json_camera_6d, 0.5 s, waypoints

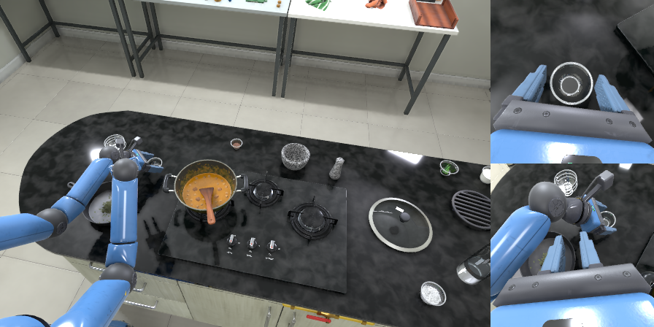R -448 10 1179, -36 -5 93, 87 -37 31, 28. L -405 -2 1416, 56 13 82, 60 62 -51, 84. Base. Camera 1959, 1 -64 -77
{"right": {"position": [-0.448, 0.010, 1.179], "rotation": [-0.326, -0.928, -0.180, 0.875, -0.369, 0.315], "gripper": 0.028}, "left": {"position": [-0.405, -0.002, 1.416], "rotation": [0.574, -0.774, -0.268, 0.597, 0.619, -0.510], "gripper": 0.084}, "base": [0.000, 0.000, 0.000]}

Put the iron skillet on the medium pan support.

{"right": {"position": [-0.450, 0.079, 1.259], "rotation": [-0.132, -0.991, -0.024, 0.905, -0.130, 0.405], "gripper": 0.028}, "left": {"position": [-0.431, -0.044, 1.357], "rotation": [0.808, -0.405, -0.428, 0.297, 0.907, -0.298], "gripper": 0.084}, "base": [0.000, 0.000, 0.000]}
